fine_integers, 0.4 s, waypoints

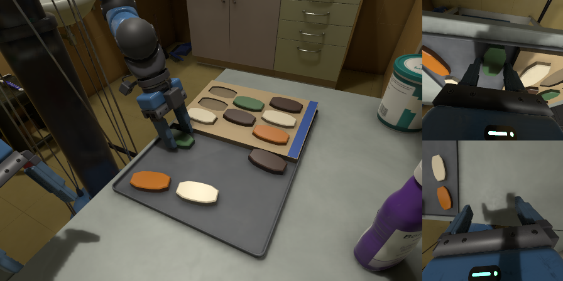R 521 -157 109, 38 26 -89, 54 -84 -1, 94. L 411 139 25, 28 7 -96, -27 96 -1, 52. Base. Camera 824 -90 417, -59 46 -67, 65 75 -6
52067,-15689,10940,-28005,-8186,-6830,9400,41063,13865,2454,-3964,28189,475,5163,0,0,0

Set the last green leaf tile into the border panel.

52062,-15686,10940,-28005,-8186,-6834,9400,41068,13858,2490,-3960,28183,469,3078,21,-3,-1
